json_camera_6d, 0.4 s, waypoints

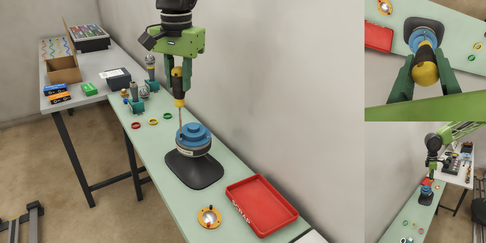R -8 -80 550, 2 82 57, -86 -27 43, 33. Base. Camera 530, -2 -82 -57
{"arm": {"position": [-0.008, -0.080, 0.550], "rotation": [-0.507, 0.498, -0.704, -0.862, -0.270, 0.429], "gripper": 0.033}, "base": [0.000, 0.000, 0.000]}

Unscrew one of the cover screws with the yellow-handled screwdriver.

{"arm": {"position": [-0.007, -0.081, 0.550], "rotation": [-0.921, 0.237, -0.308, -0.388, -0.514, 0.765], "gripper": 0.000}, "base": [0.000, 0.000, 0.000]}
